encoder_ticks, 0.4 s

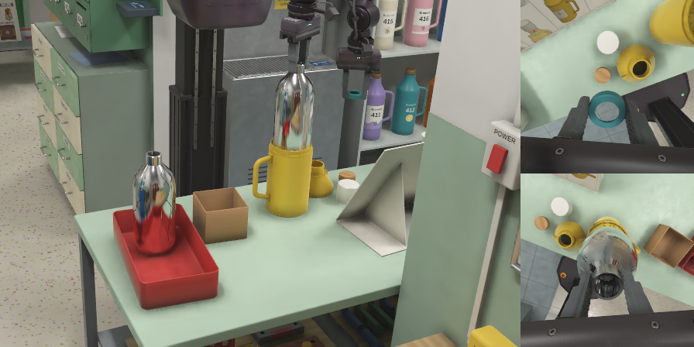R joints 124 3 -116 86 -69 36 142, 491 20 396, 0 0 -100, 49 -87 0, 35. L joints 115 48 -123 111 -71 10 124, 450 226 287, 0 0 -100, -45 -89 0, 42. Torso joints 859. Base. Camera 1995 -845 924, -80 42 -43, 44 90 5
3459,2087,723,3021,1268,2452,3661,35,3351,2592,653,3316,1238,2161,3458,42,859,0,0,2048

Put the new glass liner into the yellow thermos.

3373,2075,675,3033,1343,2367,3695,21,3351,2593,654,3317,1238,2161,3458,30,859,0,0,2048
